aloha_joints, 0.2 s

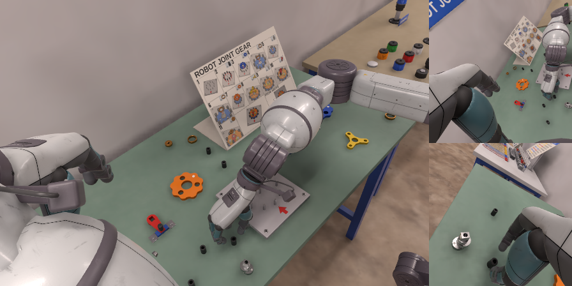R joints 123 9 -83 101 68 -66 35, 641 295 47, 0 0 -100, 50 87 0, 20, tips 22 30 153, 22 86 154, 8 54 93. L joints 149 60 -57 61 104 -115 -35, 669 560 479, 0 0 -100, -61 79 0, 119, tips 21 14 152, 30 -130 154, 6 -130 154. Torso joints 279. Base. Camera 380 644 820, 45 -56 -70, -83 -55 -9
[2.609, 1.041, -0.988, 1.069, 1.812, -2.011, -0.604, 1.00, 0.021, 0.014, 0.152, 0.030, -0.130, 0.154, 0.006, -0.130, 0.154, 2.151, 0.163, -1.445, 1.765, 1.190, -1.152, 0.604, 0.16, 0.022, 0.030, 0.153, 0.022, 0.086, 0.154, 0.008, 0.054, 0.093, 0.279, 0.000, 0.000, 0.000]

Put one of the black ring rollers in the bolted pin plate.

[2.609, 1.041, -0.988, 1.070, 1.812, -2.010, -0.604, 1.00, 0.021, 0.014, 0.152, 0.030, -0.130, 0.154, 0.006, -0.130, 0.154, 2.148, 0.163, -1.446, 1.764, 1.187, -1.150, 0.604, 0.16, 0.022, 0.031, 0.153, 0.023, 0.085, 0.154, 0.008, 0.054, 0.093, 0.279, 0.000, 0.000, 0.000]
